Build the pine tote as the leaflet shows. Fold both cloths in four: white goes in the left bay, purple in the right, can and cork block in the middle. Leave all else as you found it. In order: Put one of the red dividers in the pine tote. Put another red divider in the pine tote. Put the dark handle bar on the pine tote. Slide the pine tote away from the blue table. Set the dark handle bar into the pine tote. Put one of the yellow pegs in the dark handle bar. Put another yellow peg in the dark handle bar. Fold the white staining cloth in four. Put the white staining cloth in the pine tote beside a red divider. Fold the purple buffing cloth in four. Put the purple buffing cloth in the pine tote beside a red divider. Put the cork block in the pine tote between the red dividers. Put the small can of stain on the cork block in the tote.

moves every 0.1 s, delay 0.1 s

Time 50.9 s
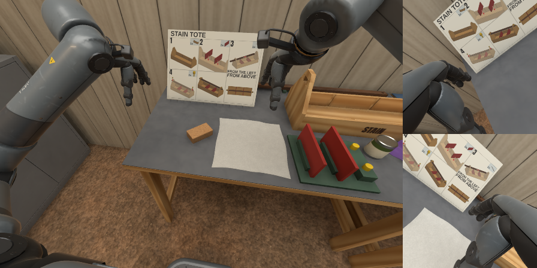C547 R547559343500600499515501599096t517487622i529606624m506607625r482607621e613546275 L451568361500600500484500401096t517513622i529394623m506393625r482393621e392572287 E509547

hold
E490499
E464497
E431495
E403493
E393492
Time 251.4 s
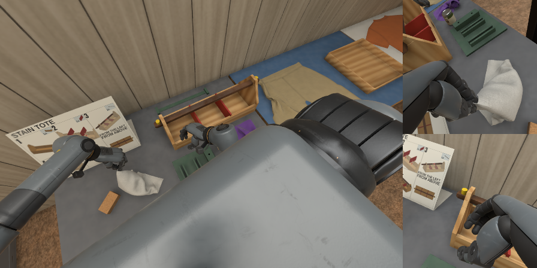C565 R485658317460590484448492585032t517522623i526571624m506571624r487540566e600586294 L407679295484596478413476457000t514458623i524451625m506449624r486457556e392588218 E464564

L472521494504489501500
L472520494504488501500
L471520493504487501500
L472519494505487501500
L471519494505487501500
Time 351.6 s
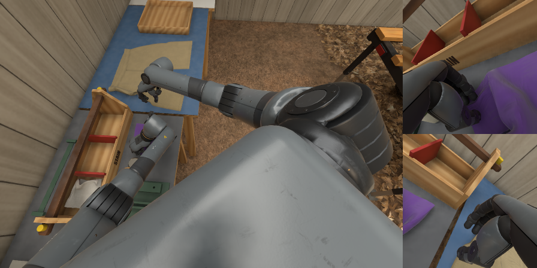C565 R435664379500600500401500515034t517522624i526572625m506572625r487540567e527597323 L428691323499600498594501535016t516474623i524442625m506441624r487460567e446604252 E464564

Lm500504500
Li500503500m500504500
Li500499499m500505500
Lm500505500
Lm500505500
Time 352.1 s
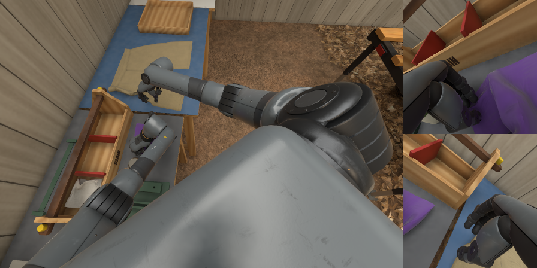C565 R435664379500600500401500515034t517522624i526572625m506572625r487540567e527597323 L428691323499600498594502535011t516474623i524445624m506449624r487460567e446604252 E464564

Lt500499500m500502500
Lt502485497i499506498m500504497r500500498
Lt503471491i499513495m500510493r500500497
L499505498t505463484i499518492m500514490r500500497
L499501498m500514491r500500497
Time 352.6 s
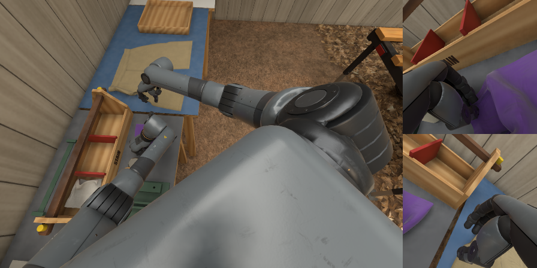C565 R435664379500600500401500515034t517522624i526572625m506572625r487540567e527597323 L428692323499600498594501535000t517465622i524449623m506453622r487460564e446604252 E464564

L499497498i499516493m500515491r500500497e492503497
L500492498t504469485i499517492r500500497e487503495
L500487499m500516491r500500497e484501495
L501483499t504468485i499518492m500517491r500500497e483500495
L500482499t504468484e486501495
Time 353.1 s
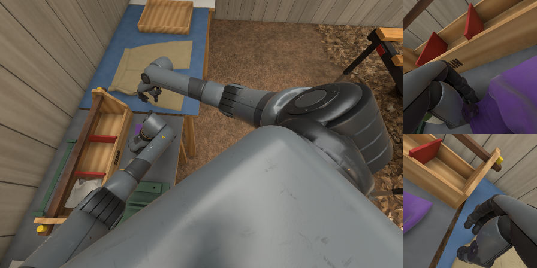C565 R436664379500600500401500515034t517522624i526572625m506572625r487540567e527597322 L429687322499600498594502535000t517464622i524449624m506454623r487460559e440605249 E464564

L500489499t504467484i498519492r500499498e492501497
Li498520491m500516489
Lt505465483r500499499
Li498520490r500499499
L500499500r500499499
